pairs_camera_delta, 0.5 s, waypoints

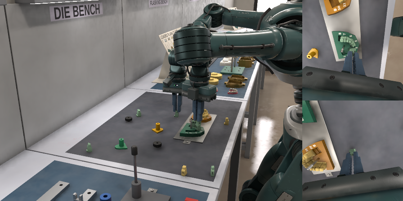R 106 33 1310, 1 95 32, -95 -9 31, 7. L 163 58 1119, 1 95 32, 75 21 -62, 5. Base. Camera 1355, -1 -95 -33

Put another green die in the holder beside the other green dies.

R: position x=+0 y=+0 z=+0 grip=-7 | L: position x=+2 y=+19 z=+8 rotation rx=+0.1 ry=+0.1 rz=+0.0 grip=-5 | base forward=+0 left=+0 turn_left=+0.0
